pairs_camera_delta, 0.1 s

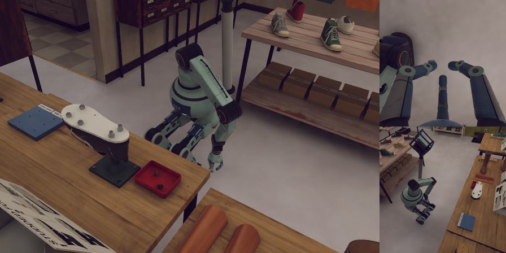R 158 279 2005, -6 79 61, 59 52 -62, 27, tips 0 -22 146, 18 11 147, -18 11 146. Base. Camera 1561, 6 -79 -61

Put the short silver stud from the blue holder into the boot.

position x=-4 y=+0 z=-1 thumb thumb_x=+0 thumb_y=+0 thumb_z=+0 index index_x=+0 index_y=+1 index_z=+0 middle middle_x=+0 middle_y=+0 middle_z=+0
